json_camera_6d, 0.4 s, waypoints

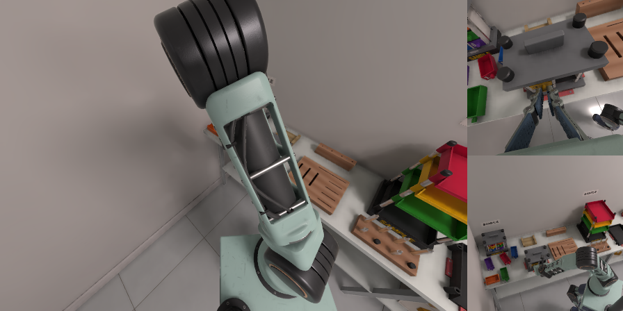R 105 -8 767, 41 17 90, 72 54 -43, 11. Base. Camera 647, 0 -63 -78
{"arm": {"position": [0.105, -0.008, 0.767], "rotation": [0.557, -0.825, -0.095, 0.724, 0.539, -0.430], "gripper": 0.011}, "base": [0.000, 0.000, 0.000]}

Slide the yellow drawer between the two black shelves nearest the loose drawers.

{"arm": {"position": [0.107, -0.009, 0.768], "rotation": [0.554, -0.826, -0.100, 0.725, 0.538, -0.431], "gripper": 0.024}, "base": [0.000, 0.000, 0.000]}
